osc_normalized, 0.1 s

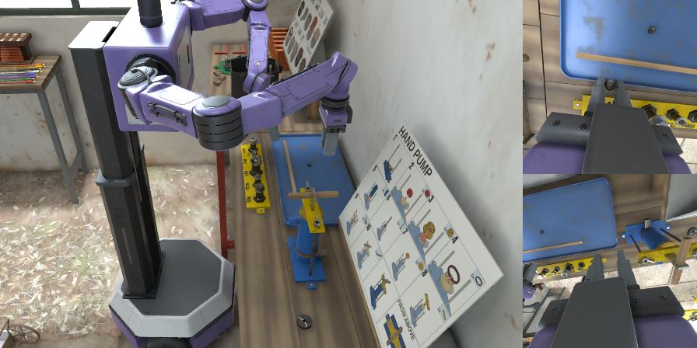R 526 -242 273, 0 0 -100, 9 -100 0, 26. L 402 101 81, 32 1 -95, 3 -100 0, 18. Base. Camera 339 -1198 931, 1 79 -62, 100 0 2

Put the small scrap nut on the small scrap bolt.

[0.000, 0.000, 0.000, 0.000, 0.000, 0.000, 0.45, -0.052, -0.162, 0.040, 0.003, 0.001, -0.127, 0.99, 0.000, 0.000, 0.000]
